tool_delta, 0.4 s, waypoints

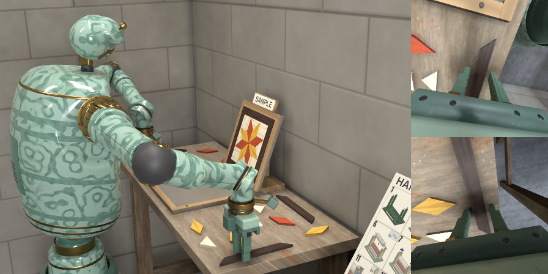R 71 695 1217, 0 100 0, 42 0 -91, 39. L -239 675 1834, 1 100 0, -92 0 -39, 39. Base. Camera 1512, -1 30 96, 100 3 0

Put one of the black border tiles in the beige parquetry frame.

R500500500499501500461 L500500500500500500500 B500500500
